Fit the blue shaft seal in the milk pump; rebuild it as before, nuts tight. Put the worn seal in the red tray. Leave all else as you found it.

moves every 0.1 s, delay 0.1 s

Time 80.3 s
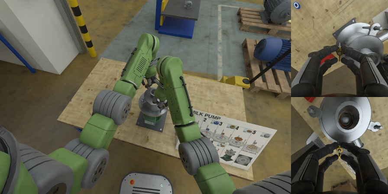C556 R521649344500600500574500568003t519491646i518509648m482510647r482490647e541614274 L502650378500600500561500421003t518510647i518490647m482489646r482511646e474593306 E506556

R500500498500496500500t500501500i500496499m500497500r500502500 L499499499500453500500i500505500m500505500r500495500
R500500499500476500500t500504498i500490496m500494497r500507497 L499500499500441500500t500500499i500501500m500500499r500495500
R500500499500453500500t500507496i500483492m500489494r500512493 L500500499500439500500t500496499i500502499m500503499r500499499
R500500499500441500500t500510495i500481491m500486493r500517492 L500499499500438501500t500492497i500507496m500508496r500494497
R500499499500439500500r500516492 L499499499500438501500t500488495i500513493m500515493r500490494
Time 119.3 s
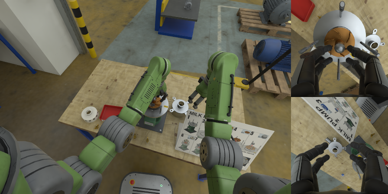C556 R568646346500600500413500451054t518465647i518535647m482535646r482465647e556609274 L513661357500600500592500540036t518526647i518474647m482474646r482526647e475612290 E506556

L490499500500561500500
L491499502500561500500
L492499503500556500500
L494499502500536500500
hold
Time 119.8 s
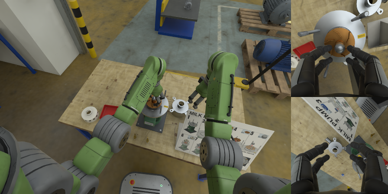C556 R568646346500600500413500451054t518465647i518535647m482535646r482465647e556609274 L509661358500600500579500438036t518526647i518474647m482474646r482526647e473607289 E506556

hold
hold
L500500499t500494500i500505500m500505500r500494500
L500500498500499500500t500489500i500511500m500511500r500489500
Lt500497499i500504499m500504499r500496499
Lt500492497i500513496m500513496r500487496
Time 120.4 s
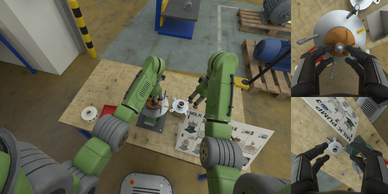C556 R568646346500600500413500451054t518465647i518535647m482535646r482465647e556609274 L508662358500600500571500430026t518520647i518478647m482478646r482521647e472607290 E506556

Lt500486494i500520492m500519492r500481492
L500499499500496500500t500483493i500525489m500523490r500477489
L503498497500476500500m500515493r500484492
L505498496500455500500t500482493i500525489m500512495r500488495
L508498496501443500500
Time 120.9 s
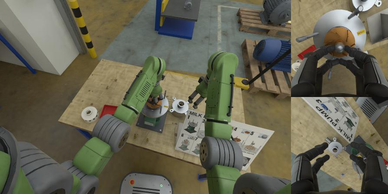C556 R568646346500600500413500451054t518465647i518535647m482535646r482465647e556609274 L509662357500600500580500440019t518517645i518483645m482494641r482505641e473607289 E506556

L509498497501440500500
L509498500500439500500
L508499502500439500500
L507499503500439500500
L506499505500440500500
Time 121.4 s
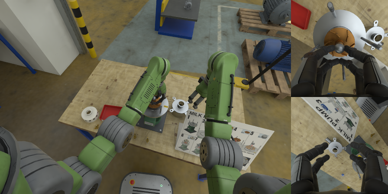C556 R568646346500600500413500451054t518465647i518535647m482535646r482465647e556609274 L513662357500600500591500542018t518517646i518482646m482494642r482505642e475612291 E506556

L504499506500440500500
L503499507501440500500
L501499508500439500500
L499498508500439500500
L497498508500440500500
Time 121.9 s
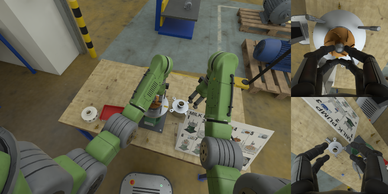C556 R568646346500600500413500451054t518465647i518535647m482535646r482465647e556609274 L516662361500600500505500600018t518517646i518482646m482494642r482505642e478615295 E506556

L495499507500440500500
L493499506500439500500
L492499504500439500500
L491498503500440500500
L491499501500440500500
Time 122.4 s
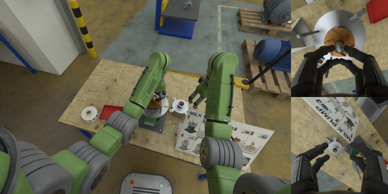C556 R568646346500600500413500451054t518465647i518535647m482535646r482465647e556609274 L513661365500600500413500550018t518517646i518482646m482494642r482505642e478617298 E506556

L491499499500439500500
L491498497500439500500
L491499495500440500500
L492499494500440500500
L494498492499440500500
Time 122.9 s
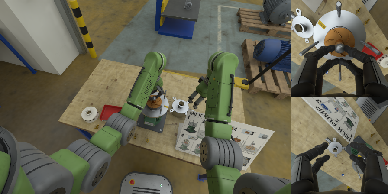C556 R568646346500600500413500451054t518465647i518535647m482535646r482465647e556609274 L509661365500600500416500446018t518517646i518482646m482494642r482505642e476621298 E506556

L495498491499439500500
L497499490500439500500
L499499490500443500500
L500499494500464500500
L500499497
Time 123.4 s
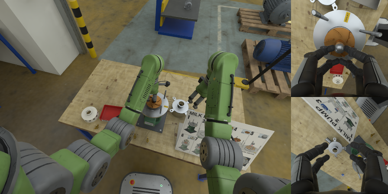C556 R568646346500600500413500451054t518465647i518535647m482535646r482465647e556609274 L507661361500600500508500400018t518517646i518483646m482494642r482505642e475626296 E506556

L499499499500498500500
hold
Lt500487495i499519493m500509496r500491496
L499499499500500500500t500495499i500507498m500503499r500497499
Lt500501500i500499500m500499500r500501500
Li500499500m500499500r500501500
L500499500500504500500t500501500i500498500m500498500r500502500
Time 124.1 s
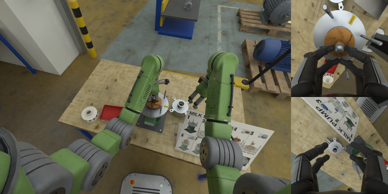C556 R568646346500600500413500451054t518465647i518535647m482535646r482465647e556609274 L507661360500600500520500402022t518519647i518481646m482493642r482507643e475626296 E506556

L500499503500525500500t500502500i500498500m500498500r500502500
L500499506500547500500t500505500i500494500m500492501r500508501
L500499507501558500500t500508500i500493500m500487503r500514503
L502499507501560500500i500495500m500486503r500514503
L504499506500560500500t500502500m500490503r500511503
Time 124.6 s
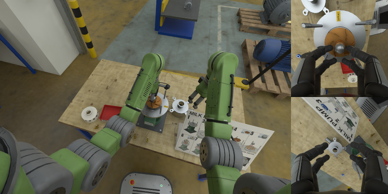C556 R568646346500600500413500451054t518465647i518535647m482535646r482465647e556609274 L507661363500600500455500411035t518526647i518475646m482483644r482517644e475624297 E506556

L506499505500560500500m500494502
L507499503500561500500m500496501r500504501
L508499501500560499500
L508498499500560499500
L508499497500560500500
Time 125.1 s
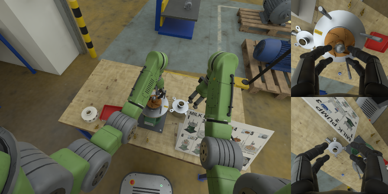C556 R568646346500600500413500451054t518465647i518535647m482535646r482465647e556609274 L511661365500600499400500499037t518526647i518474646m482474647r482525647e477619299 E506556

L508499495501560500500
L507499494501561499500
L505499492500561500500
L503500491500560500500
L502499490500560500500
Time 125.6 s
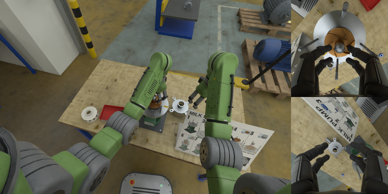C556 R568646346500600500413500451054t518465647i518535647m482535646r482465647e556609274 L515661363500600500454500589037t518526647i518474646m482474647r482526647e478617298 E506556

L500499490500560500500
L498499490500560500500
L496500490500560500500
L494500491500561500500
L493499492500561500500
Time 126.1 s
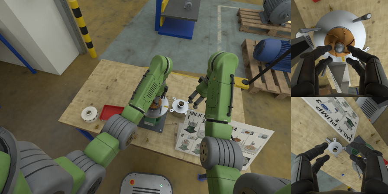C556 R568646346500600500413500451054t518465647i518535647m482535646r482465647e556609274 L515661358500600500557500582037t518526647i518474646m482474647r482526647e477615293 E506556

L491499494500560500500
L490499496500560500500
L490500498500560500500
L490500500500561500500
L490499502500561500500
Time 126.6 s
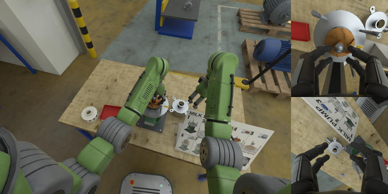C556 R568646346500600500413500451054t518465647i518535647m482535646r482465647e556609274 L511661357500600500599500487037t518526647i518474646m482474647r482526647e474612290 E506556

L492499503500556500500
L495499502500536500500
hold
hold
hold
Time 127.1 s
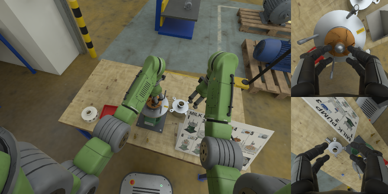C556 R568646346500600500413500451054t518465647i518535647m482535646r482465647e556609274 L508661358500600500571500429037t518526647i518474646m482474647r482526647e473608290 E506556

L499499499500499500500t500494500i500505500m500505500r500494500
Lt500488500i500511500m500511500r500489500
L499499499500499500500i500511500m500511500r500489500
Lt500496498i500507498m500507498r500493498
Lt500491495i500513494m500512494r500488494
R499499499 L500500499500496500500t501484492i500522489m500519490r500481490
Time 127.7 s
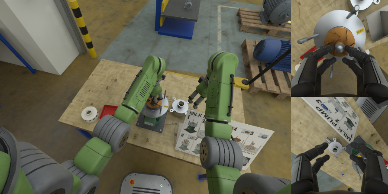C556 R568646346500600500413500451054t518465647i518535647m482535646r482465647e556609274 L508661358500600500571500430022t518519647i518481647m482485646r482514646e472608290 E506556

Re500501501 L503499497500476500500t500483492i500523489m500518491r500482491e501494500
L506498495500455500500t500481493i500524490m500513495r500487495
L508498495501443500500r500488495
L508498497501440500500
L508498500500439500500i500525489m500512494
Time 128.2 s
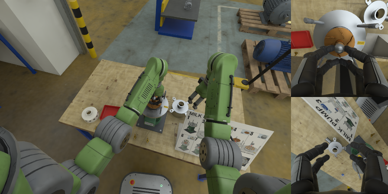C556 R568647346500600500413500451054t518465647i518535647m482535646r482465647e556611274 L511662357500600500599500488019t518517646i518482646m482494642r482505642e474609289 E506556

L508499501500439500500
L507499503500440500500
L506498505501440500500
L504499506501439500500
L503499507500439500500
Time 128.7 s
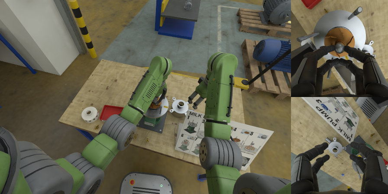C556 R568647346500600500413500451054t518465647i518535647m482535646r482465647e556610274 L515662358500600500556500583019t518517646i518482646m482494642r482505642e477613292 E506556

L501498508500440500500
L499498508500440500500
L497499507501439500500
L495499507501439500500
L494498506500440500500
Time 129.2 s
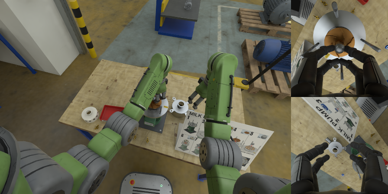C556 R568647346500600500413500451054t518465647i518535647m482535646r482465647e556610274 L515662363500600500452500588019t518517646i518482646m482494642r482505642e478616297 E506556

L492498505500440500500
L491499503500439500500
L491499501500439500500
L491498499500440500500
L491498497500440500500
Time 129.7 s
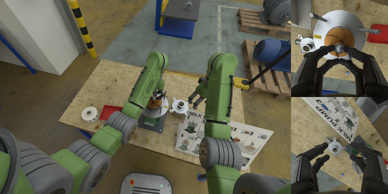C556 R568647346500600500413500451054t518465647i518535647m482535646r482465647e556610274 L512662365500600500400500508019t518517646i518482646m482494642r482505642e477619299 E506556

L491499495500439500500
L492499494500439500500
L494499492500440500500
L495499491500440500500
L497499490500440500500
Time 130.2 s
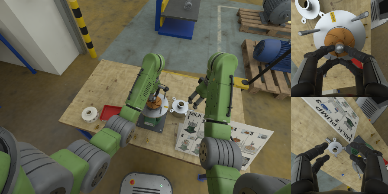C556 R568647346500600500413500451054t518465647i518535647m482535646r482465647e556610274 L507662363500600500456500410019t518517646i518482646m482494642r482505642e475623297 E506556

L499499491500443500500
L499499494500464500500
L499499497500486500500
hold
hold
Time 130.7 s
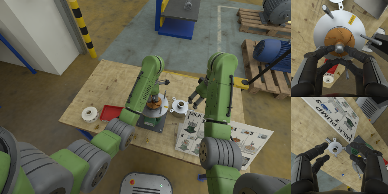C556 R568647346500600500413500451054t518465647i518535647m482535646r482465647e556610274 L507662360500600500520500402019t518517646i518482646m482494642r482505642e474626295 E506556

L499499499500500500500t501487495i500519493m500509496r500491496
L499499499500499500500t500495499i500507498m500503499r500497499
Lt500501500i500499500m500499500r500501500
L499499500500505500500t500501500i500499500m500499500r500501500
L500499503500525500500t500501500i500498500m500498500r500502500
L500499506500547500500t500502500i500498500m500498500r500502500
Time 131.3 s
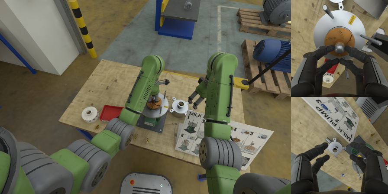C556 R568647346500600500413500451054t518465647i518535647m482535646r482465647e556610274 L507662360500600500518500402023t518520647i518480646m482493642r482507643e475626296 E506556

L501499507500558500500t500505499i500495500m500492501r500508501
L502499507500560499500t500507499i500494500m500487502r500514502
L504499506500560499500t500504500i500496500m500486503r500514503
L506499505500561500500m500489503r500511503
L508499503501561500500
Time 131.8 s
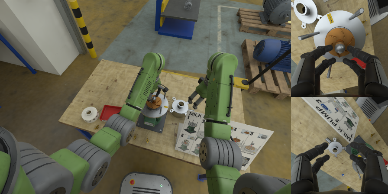C556 R568647346500600500413500451054t518465647i518535647m482535646r482465647e556610274 L508662364500600499429500430035t518526646i518475646m482481644r482519644e476622298 E506556

L508499501501560499500
L508499499500560500500m500498500r500502500
L508499497500560500500m500499500
L507499495500560500500r500501500
L506499493500560500500
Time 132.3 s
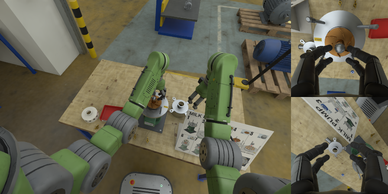C556 R568647346500600500413500451054t518465647i518535647m482535646r482465647e556610274 L513662365500600500405500531035t518526647i518475646m482475646r482525646e478618299 E506556

L505499492500561499500
L504500491500560499500
L502499491501560500500
L500499490500560500500
L498499490500561500500
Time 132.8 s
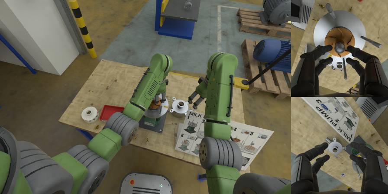C556 R568647346500600500413500451054t518465647i518535647m482535646r482465647e556610274 L516662362500600500484500599035t518526647i518475646m482475646r482526646e478616296 E506556

L496499490500561500500
L494499491500560500500
L493500492500560500500
L491500494500560500500
L490500496500561500500
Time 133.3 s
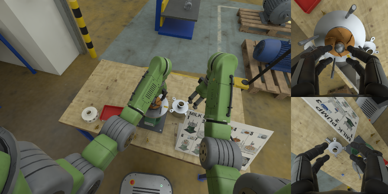C556 R568647346500600500413500451054t518465647i518535647m482535646r482465647e556610274 L514662357500600500581500559035t518526647i518475646m482475646r482526646e476614291 E506556

L490499498500561500500
L490499500500560500500
L491499502500560500500
L492500503500556500500
L495499502500536500500
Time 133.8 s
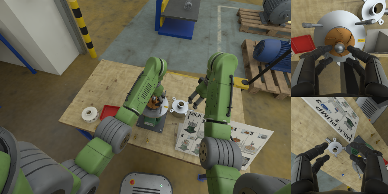C556 R568647346500600500413500451054t518465647i518535647m482535646r482465647e556610274 L509662357500600500589500455035t518526647i518475646m482475646r482526646e473610289 E506556

L497499500500514500500
hold
hold
L500499499500499500500t501497500i500502500m500502500r500498500
Lt501491500i500508500m500508500r500492500
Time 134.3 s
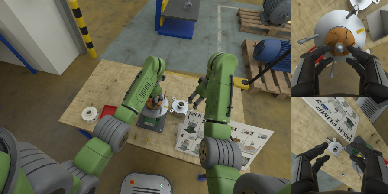C556 R568647346500600500413500451054t518465647i518535647m482535646r482465647e556610274 L508662358500600500570500429035t518526647i518475646m482475646r482526646e472608289 E506556

L500499499500499500500t500494500i500505500m500505500r500494500
Lt500494498i500508498m500508498r500492498
Lt500489495i500516494m500516494r500484494
L499499498500496500500t500483493i500525490m500524490r500476490
L502499497500476500500t500483493i500524490
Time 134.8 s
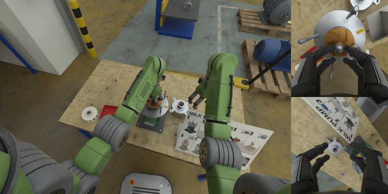C556 R568647346500600500413500451054t518465647i518535647m482535646r482465647e556610274 L508662358500600500571500430022t518519646i518481646m482485644r482515644e473608290 E506556

L505499495500454500500t500482493i500525490m500512495
L507499495500443500500m500511495r500489495
L508499496500440500500
L508499498500440500500t500482493i500525489
L508499500500440500500
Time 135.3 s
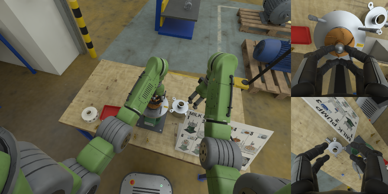C556 R568647346500600500413500451054t518465647i518535647m482535646r482465647e556610274 L511662357500600500600500499019t519518646i518482646m482494641r482506641e474611290 E506556

L508499502500439500500
L507499504501439500500
L505499505501439500500
L504499506500440500500
L502499507500440500500
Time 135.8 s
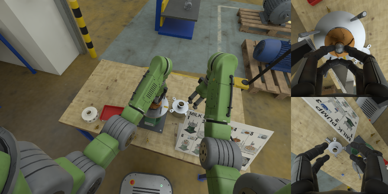C556 R568647346500600500413500451054t518465647i518535647m482535646r482465647e556610274 L515662359500600500547500588019t519517646i518482646m482494641r482506641e477615293 E506556

L500499508500440500500
L498499508500439500500
L497499507500439500500
L495499506501440500500
L493499505501440500500
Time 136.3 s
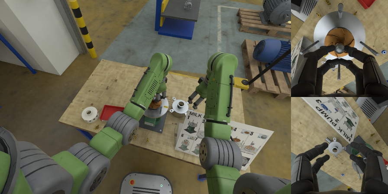C556 R568647346500600500413500451054t518465647i518535647m482535646r482465647e556610274 L515662363499600500443500582019t519517646i518482646m482494641r482506641e479617298 E506556

L492499504500439500500
L491499502500439499500
L491499500500440500500
L490499498500439500500
L491499496500439500500
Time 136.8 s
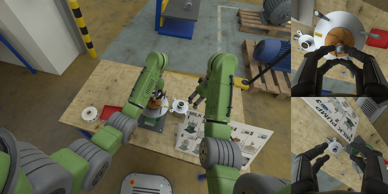C556 R568647346500600500413500451054t518465647i518535647m482535646r482465647e556610274 L511662365500600500401500487019t519517646i518482646m482494641r482506641e477620299 E506556

L492499495500439500500
L493499493500440500500
L494499492500440500500
L496499491500439500500e498504495
L497499491500443501500e498502495
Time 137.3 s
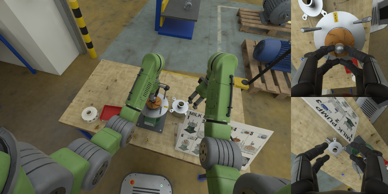C556 R568647346500600500413500451054t518465647i518535647m482535646r482465647e556610274 L507662362500600500466500406019t519517646i518483646m482494641r482506641e475625297 E506556

L498499493500464501500e499502498
L498499497500486500500e500501500
hold
L498499499t500485494i500521491m500508497r500492497
Lt500483493i500524490m500510496r500490496
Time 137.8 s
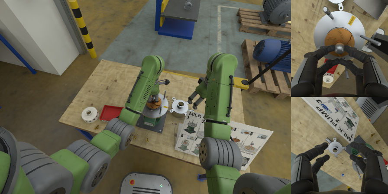C556 R568647346500600500413500451054t518465647i518535647m482535646r482465647e555611274 L507662360500600500520500402019t519517646i518482646m482494641r482506641e474626295 E506556

Lt500486494i500519492m500509496r500491496
L498499499500500500500t500495498i500507498m500503498r500497498
L498499499500499500500t500501500i500499500m500500499r500500499
Lt500501500i500499500m500499500r500501500
L499499499500505500500t500501500i500498500m500498500r500502500
L499500502500525500500t500501500i500498500m500498500r500502500
L500500505500546500500t500505500i500495500m500492501r500508501
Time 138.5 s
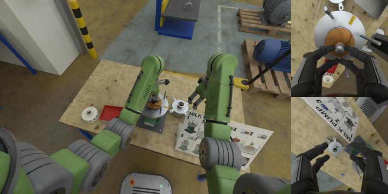C556 R568647346500600500413500451054t518465647i518535647m482535646r482465647e556611274 L507662360500600500519500402024t519520647i518480646m482493642r482508642e475626295 E506556

L502499507500557500500t500506500i500494500m500487503r500513503
L504498506500560499500i500496500m500486504r500514504
L506499504500560499500m500489503r500511503
L506499502501560500500
L506499501501560500500m500496501r500504501
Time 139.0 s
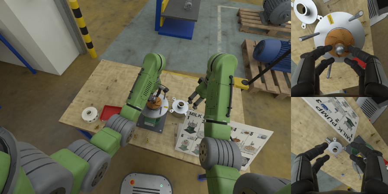C556 R568647346500600500413500451054t518465647i518535647m482535646r482465647e556611274 L509662363500600499430499429035t519526647i518475646m482478645r482522646e476622298 E506556

L506499499500560500500
L505499498500559500500
L505499496500559499500
L504499495500560499500
L503499495500560500500
